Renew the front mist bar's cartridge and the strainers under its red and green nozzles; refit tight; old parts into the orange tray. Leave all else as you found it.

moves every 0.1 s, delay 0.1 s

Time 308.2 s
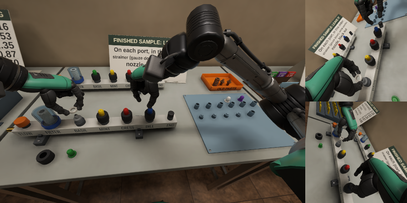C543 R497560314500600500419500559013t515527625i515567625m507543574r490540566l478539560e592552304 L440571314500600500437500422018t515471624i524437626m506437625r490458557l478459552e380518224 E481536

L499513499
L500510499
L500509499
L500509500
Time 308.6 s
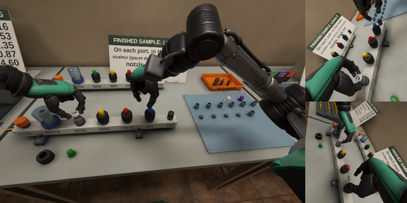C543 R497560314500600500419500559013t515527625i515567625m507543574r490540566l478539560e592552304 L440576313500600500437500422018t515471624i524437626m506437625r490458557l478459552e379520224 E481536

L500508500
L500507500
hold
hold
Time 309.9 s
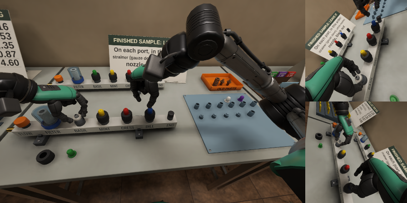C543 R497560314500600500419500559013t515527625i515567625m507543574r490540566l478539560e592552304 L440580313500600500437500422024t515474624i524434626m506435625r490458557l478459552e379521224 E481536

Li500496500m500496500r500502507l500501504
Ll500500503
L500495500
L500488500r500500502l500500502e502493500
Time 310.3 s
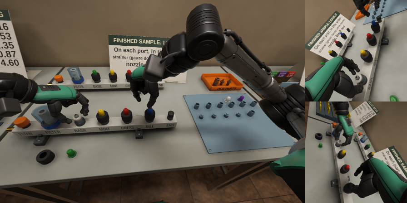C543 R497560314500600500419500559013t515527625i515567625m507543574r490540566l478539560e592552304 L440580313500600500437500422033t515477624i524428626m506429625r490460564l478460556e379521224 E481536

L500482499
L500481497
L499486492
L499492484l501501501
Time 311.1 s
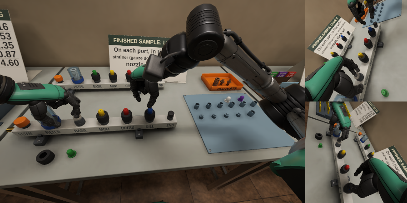C543 R497560314500600500419500559013t515527625i515567625m507543574r490540566l478539560e592552304 L439573303500600501437501422034t515478624i524428626m506429625r490460566l479460559e377522213 E481536

L498525476
L499531484
L500530491
L500523496
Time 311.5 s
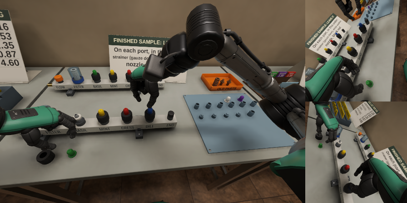C543 R497560314500600500419500559013t515527625i515567625m507543574r490540566l478539560e592552305 L438583293500600501437501422034t515478624i524428626m506429625r490460566l478461559e376529203 E481536

L500514498
L500506499
hold
hold
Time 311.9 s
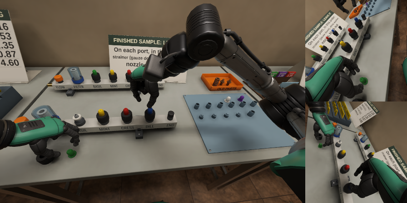C543 R497560314500600500419500559013t515527625i515567625m507543574r490540566l478539560e592552304 L438590291500600501437501422034t515478624i524428626m506429625r490460566l478461559e376531203 E481536

L500505500i500501499
L500510499t500499500
L500513499i500501500e500498504
L500512499
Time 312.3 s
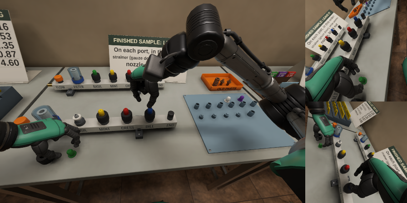C543 R497560314500600500419500559013t515527625i515567625m507543574r490540566l478539560e592552304 L438593291500600500437500422033t515477624i524429625m506429625r490460566l478461559e376531203 E481536

L500510500
L500509500
L500505500499500500500
hold
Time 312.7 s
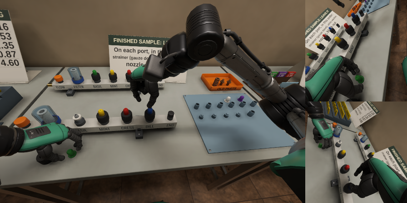C543 R497560314500600500419500559013t515527625i515567625m507543574r490540566l478539560e592552304 L438598291500600500437500422032t516477624i524430625m506429625r490460566l478461559e376531204 E481536

hold
Lt499498500i500503500m500502500
Lt499493500i500509500m500508500
Lt500489500i500512500m500511500
Lt500489500i500506500m500511500
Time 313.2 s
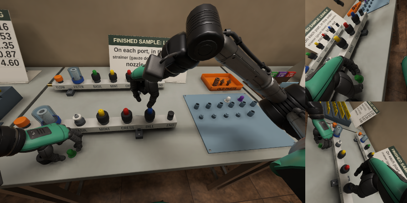C543 R497560314500600500419500559013t515527625i515567625m507543574r490540566l478539560e592552304 L438598291500600500437500422027t515475624i524433626m506432625r490460566l478461559e376531205 E481536

Lt500497500i500505500m500505500
Lt500501500m499500500
Lt500496498i499505498m500502498l501500499
Lt501489497i499505498m500504498r500500497l501499497
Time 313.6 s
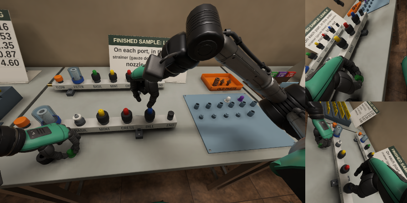C543 R497560314500600500419500559013t515527625i515567625m507543574r490540566l478539560e592552304 L438598291500600500437500422013t515468625i524441626m506440625r490460566l478461559e376531205 E481536

L500499500
L500494500r500500497
L500489500t501492498r500500497l501500498
L500488500l501500498
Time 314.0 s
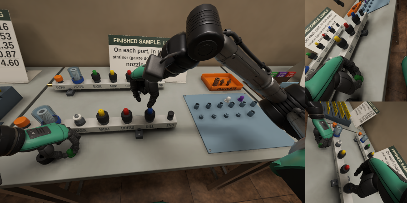C543 R497560314500600500419500559013t515527625i515567625m507543574r490540566l478539560e592552304 L438597291500600500437500422010t515466624i524441625m506440625r490460563l479460557e376531204 E481536

L500486501m500504498r500500497l500500498
L501478504r500500497l500500498
L501468506
L501461508r500499498l500499498
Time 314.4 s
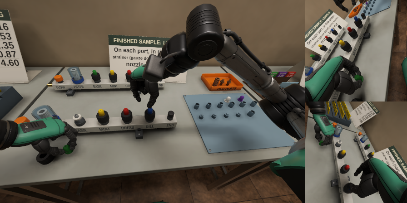C543 R497560314500600500419500559013t515527625i515567625m507543574r490540566l478539560e592552304 L438590292500600500437500422010t515466624i524441625m507441625r490460560l479460554e376530204 E481536

L501458510
L501462515
L502468521r500499499l500499499
L503477528
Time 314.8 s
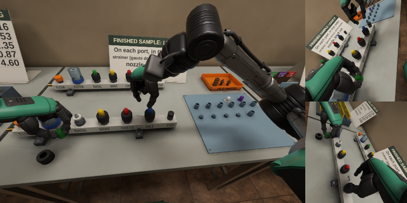C543 R497560314500600500419500559013t515527625i515567625m507543574r490540566l478539560e592552305 L438573297500600500437500422010t515466624i524441625m507441624r490460558l478459552e377525208 E481536

L504486532
L503494530t502491497i499505499r500499499e507486528
L502499525t502489496i499506498m499505498l500500499
L501504516t502488496r499499499
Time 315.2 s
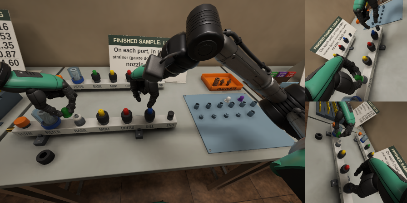C543 R497560314500600500419500559013t515527625i515567625m507543574r490540566l478539560e592552304 L440566309501600499437500422010t515466624i524441625m507441624r490459557l478459552e379518220 E481536

L501508508i498507498m499506498r499499499
Lt501490497i498506498m500505498
L500502500t501492498i499505498m500503499r500499500
L500500499501500501500
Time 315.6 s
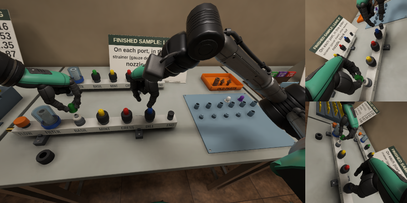C543 R497560314500600500419500559013t515527625i515567625m507543574r490540566l478539560e592552304 L440568314501600499437500422010t516466624i524441626m506441624r490458556l478459551e380518224 E481536

hold
hold
L499507500
L499513499
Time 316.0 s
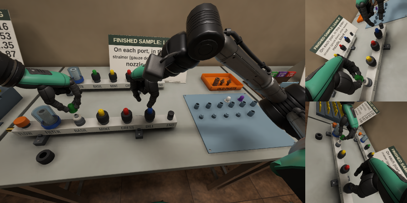C543 R497560314500600500419500559013t515527625i515567625m507543574r490540566l478539560e592552304 L440568314500600500437500422010t515466624i524441625m506441625r490457556l478459551e380518224 E481536

L500514499
L500511500
L500509500
L500508499
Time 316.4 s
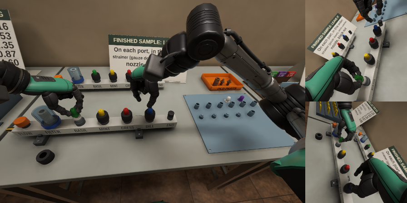C543 R497560314500600500419500559013t515527625i515567625m507543574r490540566l478539560e592552304 L440574314500600500437500422010t515466624i524441625m506441625r490457556l478459551e379519224 E481536

hold
L500501500
Lt501490497m500504499
Lt501489496i498506498m500504498
L500501500t501491498i499505499
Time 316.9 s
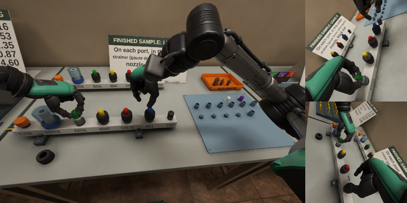C543 R497560314500600500419500559013t515527625i515567625m507543574r490540566l478539560e592552305 L440576314500600500437500422010t515466624i524441625m506441625r490457556l478459551e379520224 E481536

Lt500497499i500502499m500501499
Lt500501500i500499500m500499500
Lt500501500i500498500m500498500
Lt500502500i500498500m500498500
Lt500502500i500498500m500497500
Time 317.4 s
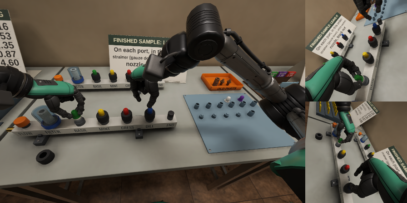C543 R497560314500600500419500559013t515527625i515567625m507543574r490540566l478539560e592552304 L440576314500600500437500422013t515468624i524440625m506440624r490457556l478459551e379520224 E481536

Lt500506500i500493500m500494501r500501501l500501501
Lt500511500i500488500m500489501r500500503
Lr500501504l500501504
Li499494500m500493500r500502507l501502505
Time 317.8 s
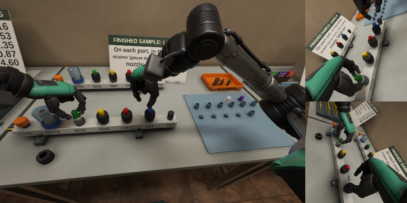C543 R497560314500600500419500559013t515527625i515567625m507543574r490540566l478539560e592552304 L440576314500600500437500422025t515473624i524433625m506434625r490458557l478459551e379520224 E481536

Ll501501506
Lr500501505l501500503
L500498500r500500502l500499503
L500491500r500500502l500500502
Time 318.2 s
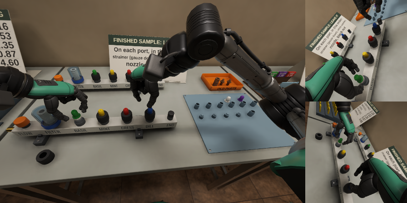C543 R497560314500600500419500559013t515527625i515567625m507543574r490540566l478539560e592552304 L440576314500600500437500422037t515480624i524427625m506427625r490460564l478461557e379520224 E481536

L500484500
L499481498
L497483495l501500500
L492489489
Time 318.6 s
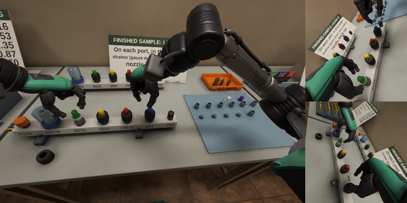C543 R497560314500600500419500559013t515527625i515567625m507543574r490540566l478539560e592552304 L440570313500600500437500422038t515480624i523427625m506427625r490460566l478461559e379519223 E481536

L485496482e495505477
L478500472e494510466
L474503465
L474506464
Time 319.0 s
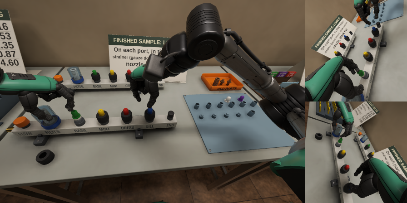C543 R497560314500600500419500559013t515527625i515567625m507543574r490540566l478539560e592552304 L434568306500600500437500422038t515480624i523427625m506427625r490460566l479461559e377522213 E481536

L476512467
L480519474
L484526480500500500500
L490532486
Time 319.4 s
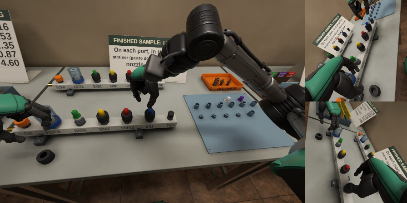C543 R497560314500600500419500559013t515527625i515567625m507543574r490540566l478539560e592552305 L423573292500600501437500422038t515480624i523427625m506427625r490460566l479461559e377531196 E481536

L494535491
L497529496
L499521499
L500511500
